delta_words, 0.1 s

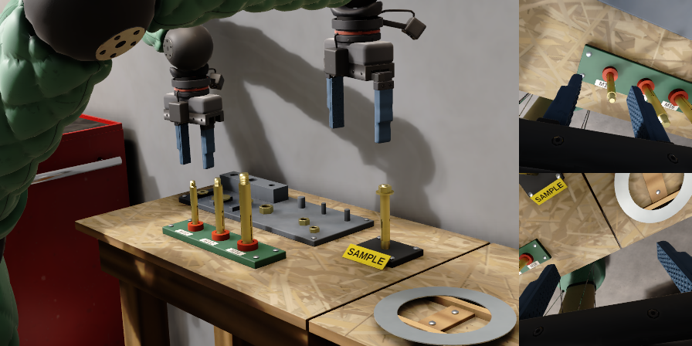R 129 256 1198, 0 100 0, 44 0 -90, 110. L -133 379 1545, 0 100 0, 74 0 -68, 52. Camera 506, -1 26 97, 100 5 0

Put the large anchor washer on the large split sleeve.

R right 1 away 1 tipaway 0 L right 11 down 20 away 48 cw 2
